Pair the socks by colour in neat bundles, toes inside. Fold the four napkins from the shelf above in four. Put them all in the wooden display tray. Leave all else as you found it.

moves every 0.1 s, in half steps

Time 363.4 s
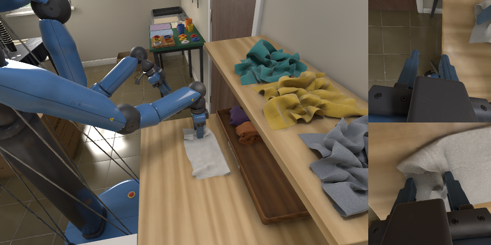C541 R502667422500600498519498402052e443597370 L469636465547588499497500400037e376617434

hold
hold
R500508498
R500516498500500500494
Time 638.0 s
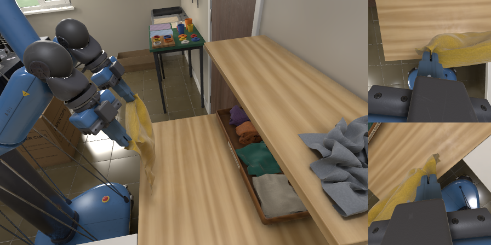C541 R454590335535594499458515410002e367579327 L448590385540591505489510401002e366576419

R490534497501500508500 L490534501499500508500
R490532499501500508500 L490532501499500508500
R494532499499500508500 L494532499499500508500
R498530500499500506500 L498532500499500508500
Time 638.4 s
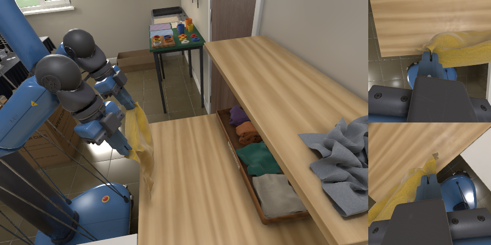C541 R453598335530596499458512410002e365579327 L446598385534594504489509401002e364576420

R500530500501500506500 L500532502499500508500
R502532498501500506500 L502530500499500506500
R510536499499498506500 L510534501499500506500
R520540503499496506500 L518540505499498508500
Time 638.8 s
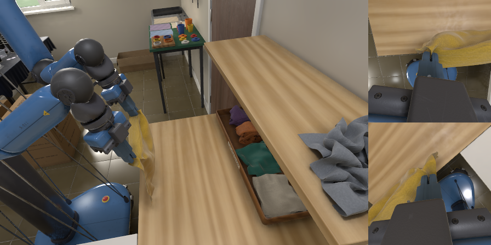C541 R454606335525597499458510410002e366579327 L448605385529596504489507401002e365576421

R523540505499496504500 L524542503499498510500
R526540504499496504500 L528542504499498510500
R532540505497496504500 L533540507499498506500
R538536505497494504500 L536536505497498504500
